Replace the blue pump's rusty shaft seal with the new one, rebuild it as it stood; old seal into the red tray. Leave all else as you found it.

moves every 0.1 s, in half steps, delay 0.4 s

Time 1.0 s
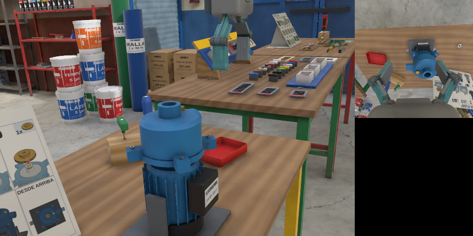C518 R519524401500600500449500414096e527475379

hold
R500502500
Re502502501
Re500500500
Re501496498
Re500498500
Re501496498
Re498496499
Re498496499
Re500494497
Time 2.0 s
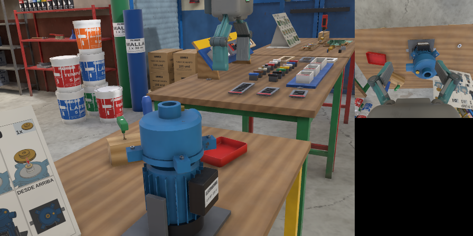C518 R519524401500600500449500414096e527474379

Re501496498
Re501496498
R500500500
hold
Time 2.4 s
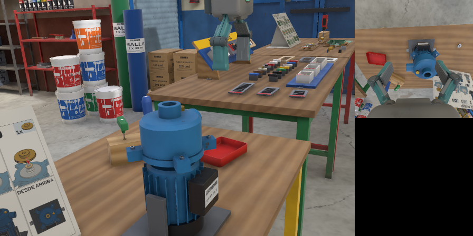C518 R519524401500600500449500414096e527473379

R500498500
hold
hold
hold
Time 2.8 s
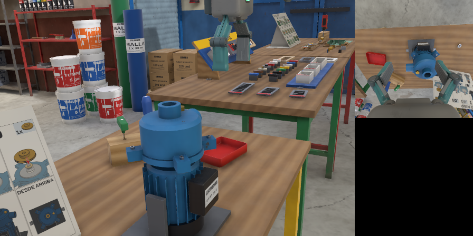C518 R519524401500600500449500414096e527473379

hold
hold
R500500497
B500499500
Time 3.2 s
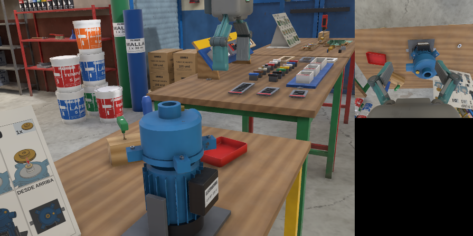C518 R519524401500600500449500414096e527473379

hold
R498500499 B500498500
R496500495
R496500495 B500498500
R497500493 B500497500
R497500493 B500496500
R496500492 B500496500
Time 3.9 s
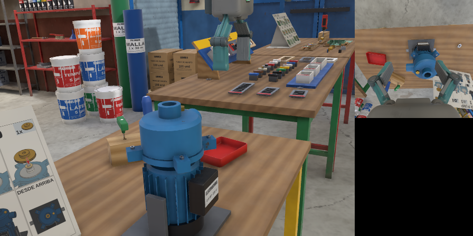C518 R519524402500600500449500414096e527473379

R494498491 B500496500
R493498490 B500496500
R494500491 B500495500
R493500490 B500495500
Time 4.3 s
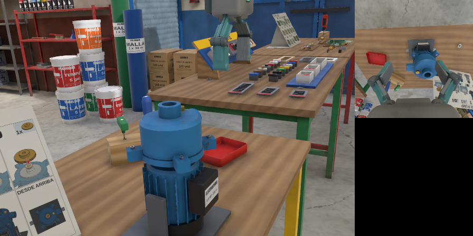C518 R519524402500600500449500414096e527473379

R494500488 B500495500
R492500487 B500494500
R492500487 B500494500
R492502487 B500493500
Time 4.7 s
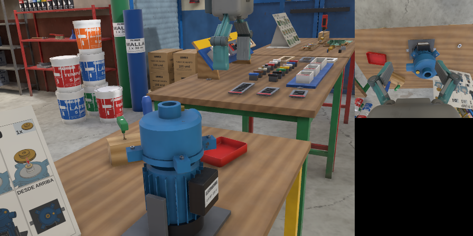C518 R519524402500600500449500414096e528473379

R492500484 B500493500
R490500483 B500493500
R490500483 B500492500
R490500483 B500492500
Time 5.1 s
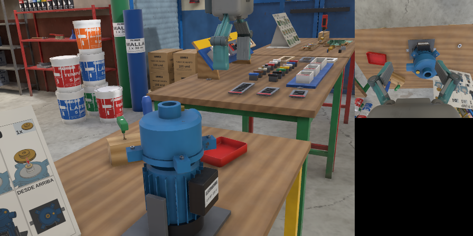C518 R519524402500600500449500414096e528473379

R490500483 B500492500
R489500480 B500491500
R488500479 B500491500
R489502480 B500491500
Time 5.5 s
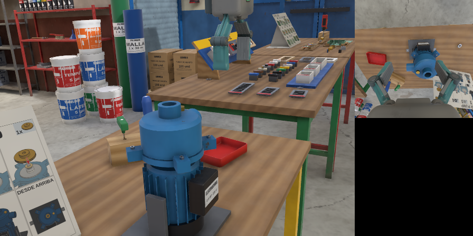C518 R519524402500600500449500414096e528473379

R486500478 B500490500
R486500478 B500490500
R486500478 B500490500
R487500476 B500489500
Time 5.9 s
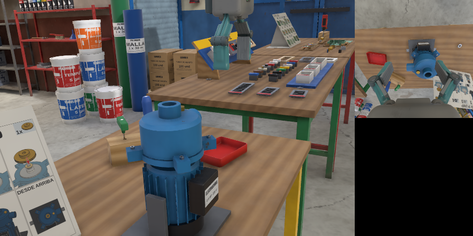C518 R520524402500600500449500414096e529473380

R486500475 B500489500
R487500476 B500488500
R484500474 B500488500
R484500474 B500488500
